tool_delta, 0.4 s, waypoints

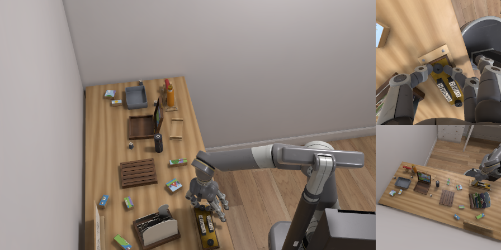R 73 1382 911, 0 100 0, 94 0 -33, 25, tips 0 -26 176, 30 95 176, 0 22 178, -30 98 175. Base. Camera 1433, 1 71 71, 100 -1 0

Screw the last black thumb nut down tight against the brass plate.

R500500497500500484504t500499500i500522487m500502500r500520487 B500500500
